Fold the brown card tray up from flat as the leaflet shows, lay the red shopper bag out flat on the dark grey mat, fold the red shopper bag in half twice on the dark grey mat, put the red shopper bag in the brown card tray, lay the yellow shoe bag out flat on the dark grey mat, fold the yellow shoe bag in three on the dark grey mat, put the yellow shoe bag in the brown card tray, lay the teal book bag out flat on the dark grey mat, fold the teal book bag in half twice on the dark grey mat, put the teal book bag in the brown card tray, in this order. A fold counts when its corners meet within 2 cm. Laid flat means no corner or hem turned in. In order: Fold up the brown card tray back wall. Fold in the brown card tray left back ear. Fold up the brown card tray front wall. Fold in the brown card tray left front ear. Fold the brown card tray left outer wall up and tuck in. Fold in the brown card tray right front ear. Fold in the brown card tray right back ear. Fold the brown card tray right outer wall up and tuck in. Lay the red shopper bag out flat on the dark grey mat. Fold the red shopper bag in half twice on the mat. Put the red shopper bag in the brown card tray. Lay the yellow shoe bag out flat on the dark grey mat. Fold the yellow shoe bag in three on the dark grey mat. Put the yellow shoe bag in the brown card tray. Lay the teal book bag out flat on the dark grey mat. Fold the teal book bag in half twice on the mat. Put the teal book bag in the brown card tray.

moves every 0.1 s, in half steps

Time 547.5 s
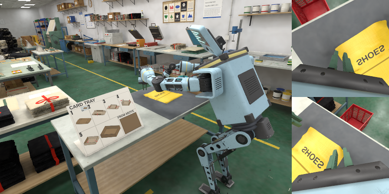C524 R529654684440580499496499600015e638612669 L491654647499597525600501500016e518612561

R553506440504494481496e536484525 L566504445496514501496
R561508430503494477500 L579506439496518503500
R570508422505494474500 L586506431495520503497
R571510418506494472500 L590508430494518501500
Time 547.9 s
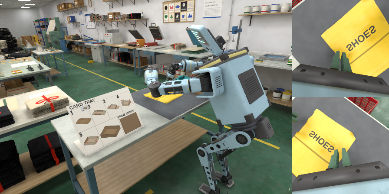C524 R542655669454589500492496600011e645608674 L507654633499597522599504487007e512618546

R571510420506494472496 L590508430494518501500
R571508420504492473500 L588508431494518501500e489508449
R573508417504492473495 L590506430495520503493
R571508418504494473500 L590506430495520503500
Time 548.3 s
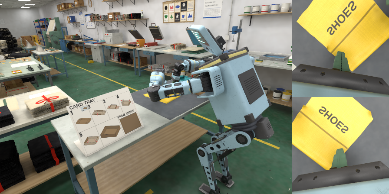C524 R558657652472596502485493599000e647605675 L526656618499598519596506474000e509620534

R561506428505494474500 L577506439494516501500
R534504458 L544506464496510499500
R512504487 L514504489
hold
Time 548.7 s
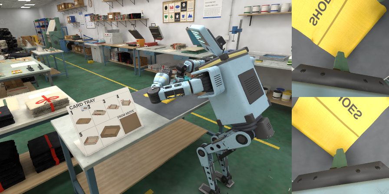C524 R566657642482598504482492598000e645604674 L537657609499599517594507466000e509621530

L500500502
R498506500 L498506502
R493528506e498506498 L493528506
R489546508 L489548508
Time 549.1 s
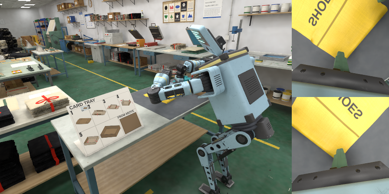C524 R565660643483598504482493598000e645605674 L536659610500599517594506466000e509622530

R493546506 L493548506
R498538502 L498538502
R500528500 L502528500
R500520498 L500518500
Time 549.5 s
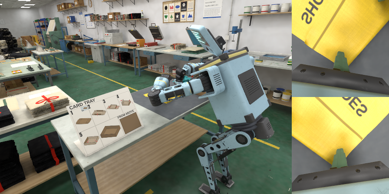C524 R565669644483598504482493598000e645609673 L535668611500599517594506466000e511626530

L500510500
hold
hold
R500504500
R500506500
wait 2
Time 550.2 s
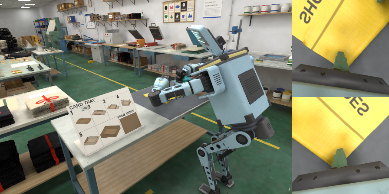C524 R565670643483598504482493598000e645610673 L535669611500599517594506466000e511627530

R505506497 L503502495
R509504492 L507502492
R514504487 L510502490
R515504485 L512500489
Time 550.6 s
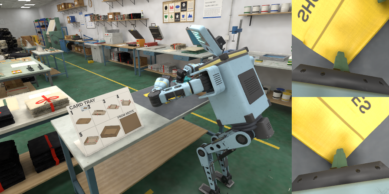C524 R566670642482598504482493598000e645610674 L537669609500599517594506466000e511627529

R516504487 L512500489
R514500487 L512498489
R511478492 L507476492e494484499
R504454497 L502452498e493476506
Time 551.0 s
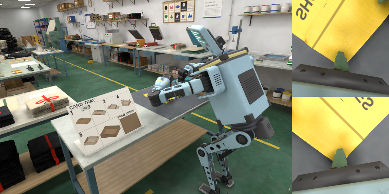C524 R569667640483598504482493598000e646609674 L538665608500599517594506466000e510626528

R500440500 L500442502e494474511
R500444500 L500446502e494474509
R500466500 L500468500
R500488500
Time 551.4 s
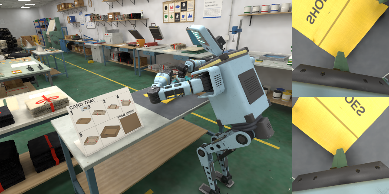C524 R569657640483598504482493598000e646603675 L539656608500599517594506466000e509621530

hold
hold
R467490529502504498500 L462490524498494502500
R436478556503510495500 L424482546497490505500
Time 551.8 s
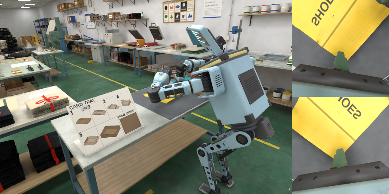C524 R564655644484599505484492598000e644602674 L533655611498599516595507469000e509620531

R424476567503512493500 L409480556495488505500
R424478569503512495510 L409480556495488505510
R427482570503510504508 L414484559497488505508
R431490572500508512513 L417492560500486502510
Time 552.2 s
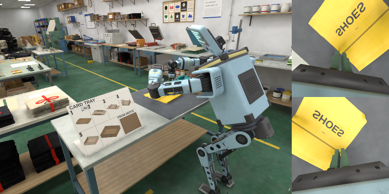C524 R548651659485599507492491599006e633599667 L514651624495599512597508477006e510616541

R432500575498506521500 L417500562504484499500
R432508577496506531521 L420508566508484498518e514486550
R435516581492504542500 L421516572511482496500
R441520580492500549515 L427520570513482493515
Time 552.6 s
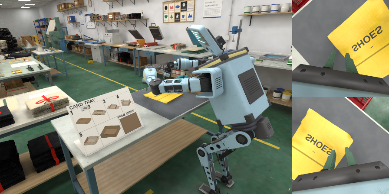C524 R533653676461592504497495600037e631604665 L497653638497598517599505490036e514614553

R450520572491500547500 L435520562513484493500
R457516560492500540500 L446518554511486494500
R462514555493500536500 L452518547511486494500
R477510535497500523500 L469510529
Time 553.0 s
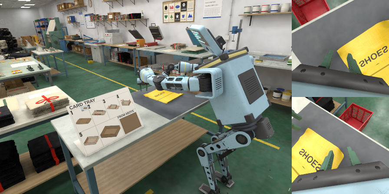C524 R525657688438578498498500600044e633612665 L486657650501597525600499500044e521611567

R493506514 L488504511
hold
hold
hold
hold
